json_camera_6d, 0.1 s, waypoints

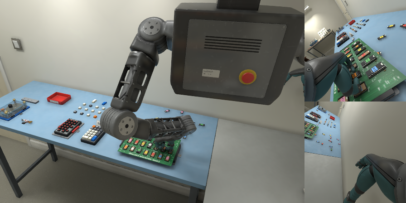R 687 -57 1066, -1 85 53, -60 -42 68, 96, tips 15 -12 123, 21 106 124, 4 106 125, -13 107 122. L 56 244 1109, -1 86 52, 93 20 -31, 10, tips 18 -28 107, 18 -63 108, 7 -44 66, -10 -41 59. Base. Camera 803, 1 -85 -52
{"right": {"position": [0.687, -0.057, 1.066], "rotation": [-0.800, 0.312, -0.513, -0.600, -0.423, 0.679], "gripper": 0.096, "thumb": [0.015, -0.012, 0.123], "index": [0.021, 0.106, 0.124], "middle": [0.004, 0.106, 0.125], "ring": [-0.013, 0.107, 0.122]}, "left": {"position": [0.056, 0.244, 1.109], "rotation": [0.365, -0.477, 0.799, 0.931, 0.198, -0.307], "gripper": 0.010, "thumb": [0.018, -0.028, 0.107], "index": [0.018, -0.063, 0.108], "middle": [0.007, -0.044, 0.066], "ring": [-0.010, -0.041, 0.059]}, "base": [0.000, 0.000, 0.000]}

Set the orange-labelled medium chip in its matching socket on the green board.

{"right": {"position": [0.688, -0.057, 1.066], "rotation": [-0.805, 0.309, -0.506, -0.593, -0.427, 0.683], "gripper": 0.096, "thumb": [0.015, -0.012, 0.123], "index": [0.021, 0.106, 0.124], "middle": [0.004, 0.106, 0.125], "ring": [-0.013, 0.107, 0.122]}, "left": {"position": [0.056, 0.244, 1.109], "rotation": [0.365, -0.477, 0.799, 0.931, 0.198, -0.307], "gripper": 0.012, "thumb": [0.018, -0.029, 0.106], "index": [0.018, -0.065, 0.108], "middle": [0.007, -0.044, 0.069], "ring": [-0.010, -0.040, 0.062]}, "base": [0.000, 0.000, 0.000]}
